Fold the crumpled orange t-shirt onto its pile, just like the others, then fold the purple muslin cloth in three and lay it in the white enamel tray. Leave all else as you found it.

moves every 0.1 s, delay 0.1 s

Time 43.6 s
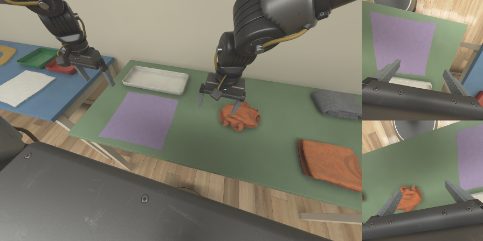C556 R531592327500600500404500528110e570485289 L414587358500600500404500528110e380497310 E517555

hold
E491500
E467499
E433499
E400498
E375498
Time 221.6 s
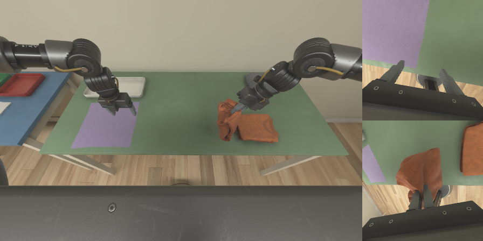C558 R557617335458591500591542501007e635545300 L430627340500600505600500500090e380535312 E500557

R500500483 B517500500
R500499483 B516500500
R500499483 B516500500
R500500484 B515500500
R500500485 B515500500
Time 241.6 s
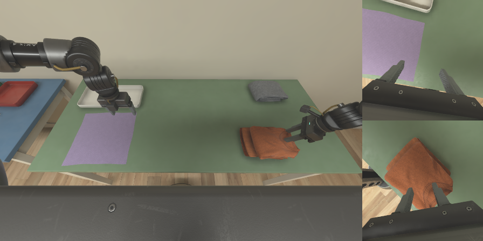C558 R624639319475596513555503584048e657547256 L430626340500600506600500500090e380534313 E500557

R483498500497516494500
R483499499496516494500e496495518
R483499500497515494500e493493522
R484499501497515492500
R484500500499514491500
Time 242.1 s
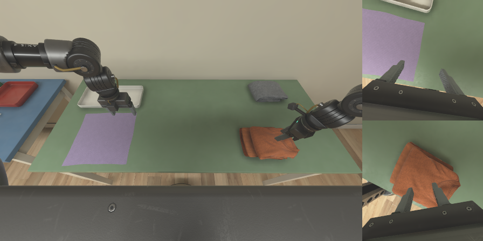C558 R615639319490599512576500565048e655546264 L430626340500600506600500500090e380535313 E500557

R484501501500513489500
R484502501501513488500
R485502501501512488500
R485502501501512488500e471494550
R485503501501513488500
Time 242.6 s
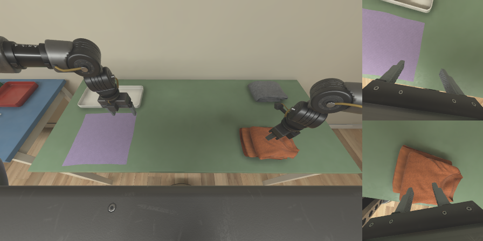C558 R607640320513598513587483546048e647544283 L430626340500600506600500500090e380535313 E500557

R485503501502513488500
R484504500502512487500e453498553
R485505500501512487500e443495554
R485506501501513487500e437493551
R485507501501513487500e436496544
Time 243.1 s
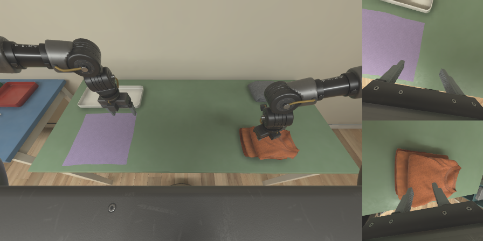C558 R600642320537592510589462526048e625542310 L430626340500600506600500500090e380534313 E500557

R484506500502513488500e433501537
R484507499502513488500e436504530
R485508499501513487500e435506525
R485508500501512488500e440509518
R488507500501509490500e453508512
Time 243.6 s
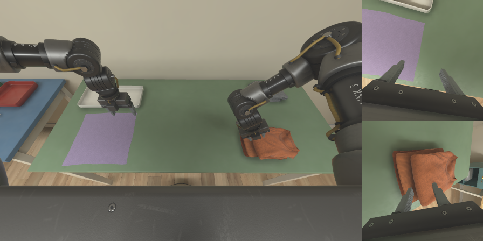C558 R592646320558582502581442504048e591543328 L430626340500600506600500500090e380535313 E500557

R491505500501506493500e468508506
R496502500501504497500e484503502
Re495501500
R501500500500500500500
hold
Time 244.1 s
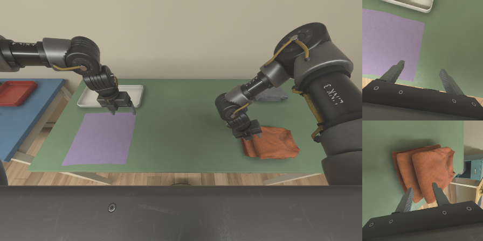C558 R589647320564577498576436497048e576545331 L430625340500600506600500500090e380534312 E500557

hold
R505500500
R511501500
R516505500
R519509500
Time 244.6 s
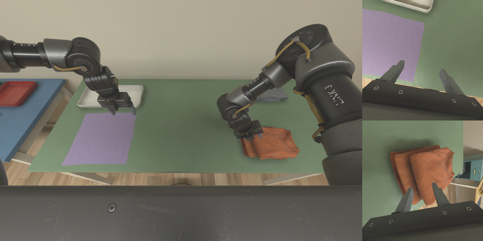C558 R592648320565576498576435497048e578545331 L431626340500600505600500500090e380534312 E500557

R518514499
R515517499
R511517499
R507513499
R503507499
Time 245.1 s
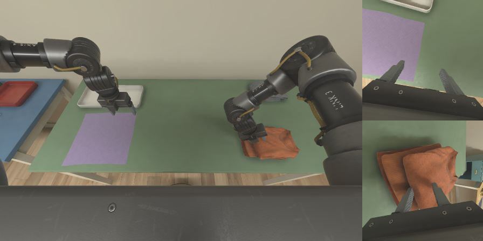C558 R599655320565576498576435497048e584551330 L430626340500600506600500500090e380534312 E500557

R502504500
hold
hold
hold
hold
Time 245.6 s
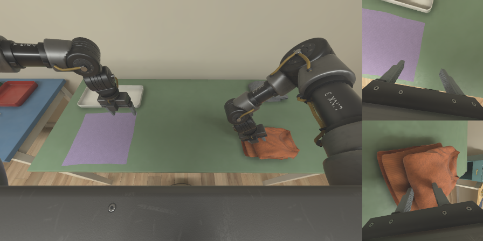C558 R600656320564577498577436497048e585552329 L431626340500600506600500500090e380534313 E500557

R503502500500500500497
R504503500
R504504500500500499497
R504504500500500499497e502506499
R504504500500500499497e504505499
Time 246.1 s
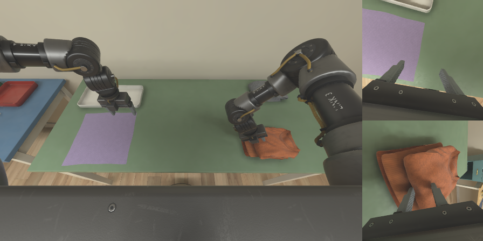C558 R600657320564577498577436497041e586552329 L430626341500600506600500500090e380534313 E500557

R504504500500500500497e503504499
R504505499500500500497e503504499
R505505499e503504499
R504504499500500500497e502504499
hold
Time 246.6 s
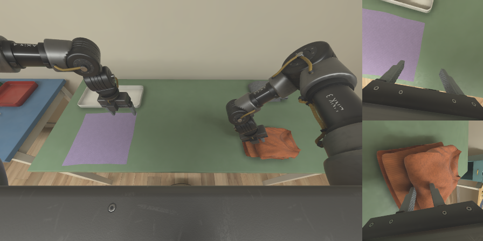C558 R601658320564577498577436497033e588553329 L431626341500600506600500500090e380534313 E500557

R503503500500500499497
hold
R502502500500500500497
hold
R501501500500500500497
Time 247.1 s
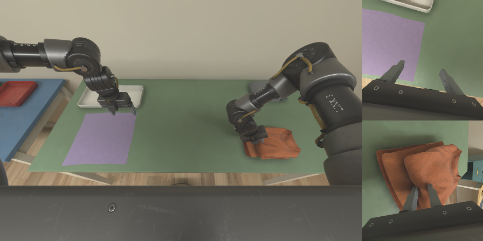C558 R602658320564577498577436497027e588554329 L431626340500600506600500500090e380534313 E500557

hold
R501501501500500499497
hold
R501500500500500500497
hold
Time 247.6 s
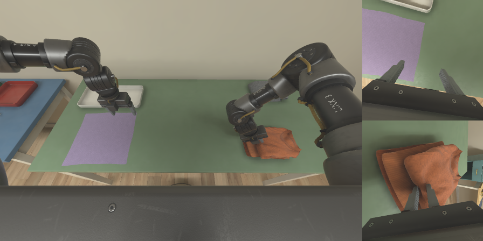C558 R602658320565576498576435497018e587554329 L431626341500600506600500500090e380534313 E500557

R500500500500500500497
hold
R500500500500500500497
hold
R500501500500500500497
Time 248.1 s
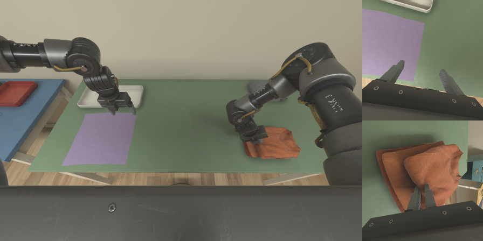C558 R602658320564576498576436497012e587554329 L430626340500600506600500500090e380534312 E500557

hold
R501500500500500500497
R501500500
hold
hold
hold
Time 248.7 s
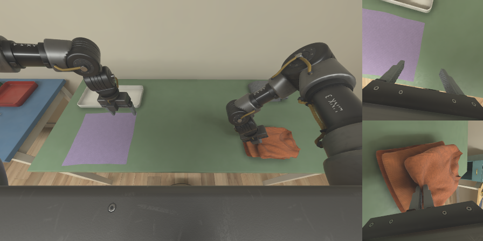C558 R602658320565576498576435497006e587554329 L430626340500600506600500500090e380534313 E500557

R499497500
R499493500
R497491500
R495491500
R492493501
R490496501
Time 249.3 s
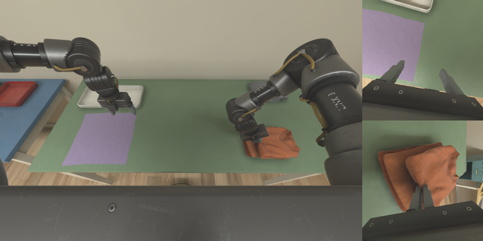C558 R600655320564577498576436497006e587552329 L430626340500600505600500500090e380534312 E500557

R487498502
R486500503
R488503502
R491505501
R494507501
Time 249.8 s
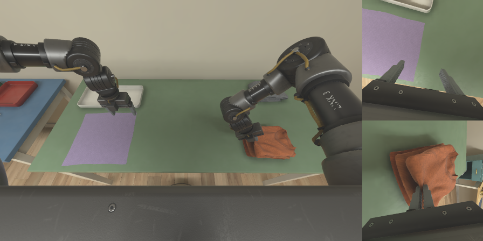C558 R595654321564576498576436497006e582552330 L430626340500600506600500500090e380534312 E500557

R497507501
hold
hold
hold
hold
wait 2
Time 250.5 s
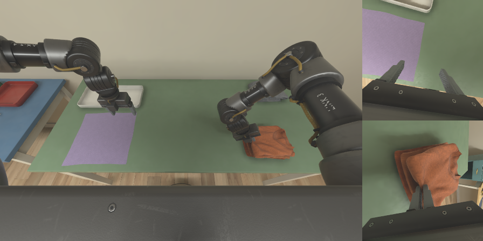C558 R593657321564576498576436497006e580554330 L430626340500600506600500500090e380534312 E500557

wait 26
R500500500500500500532
hold
hold
hold
hold
hold
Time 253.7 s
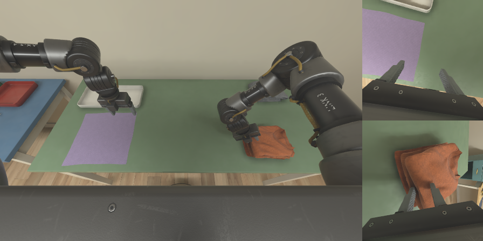C558 R593657321564576498576436497038e580554330 L430626340500600506600500500090e380534312 E500557

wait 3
R497497500
R494493500
R490488500
R487484500e486483503
R484482501500500501500e480476504
R483481500500500502500e485476502
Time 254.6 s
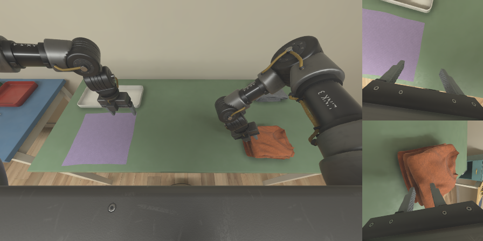C558 R589653321564577498577436497038e577550331 L430626340500600505600500500090e379534312 E500557

R482481500500500507500e500474499
R480482499500500512500e516471497
R479482498501500515500e525472494
R478482497501500516500e531477492
R476481496500500516500e533478491
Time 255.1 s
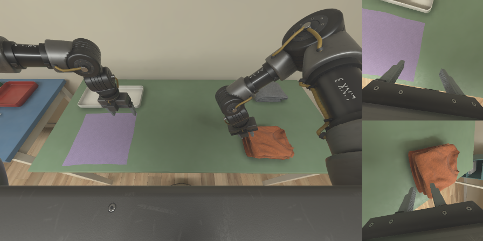C558 R579643321552585499585448497038e579537330 L430626340500600506600500500090e380535312 E500557

R475479497500500516500
R474479496500500516500
R474479495500500516500
R478482495501500513500
R484487496501501509500
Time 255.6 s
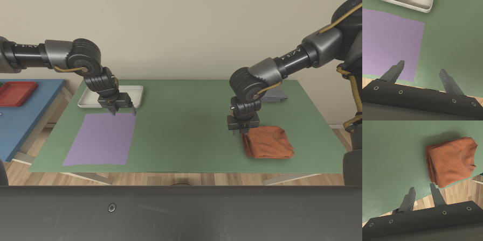C558 R566633319526597499596474497038e593526325 L430627340500600505600500500090e380535313 E500557

R491493498500501505500
hold
hold
hold
hold
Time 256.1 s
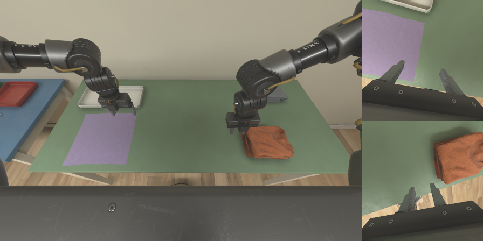C558 R562629318517598500598483496038e597523323 L430626340500600505600500500090e380535312 E500557

hold
B500500501
B500500506
B500500513
B500500521
B500500528
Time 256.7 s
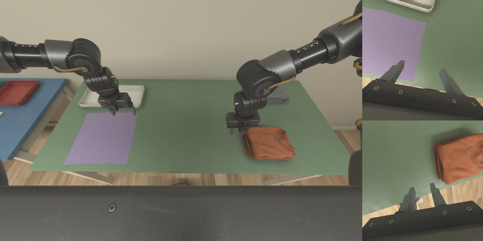C558 R562629318517598500598483496038e597524323 L430626340500600505600500500090e379535312 E500557

R498500500 L498500499 B500500536
B500500543
B500500549
R499499500500499500500 B500500554
B500500560
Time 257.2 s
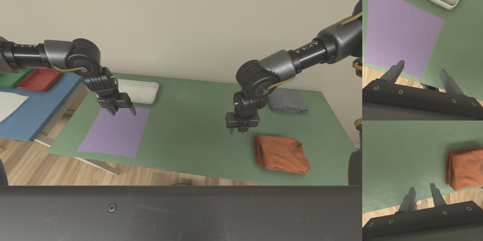C558 R561629318517598500598483496038e595524325 L430626340500600505600500500090e378535310 E500557

B500500566
L499500499 B500500570
B500500574
B500500579
R500500500 B500500583
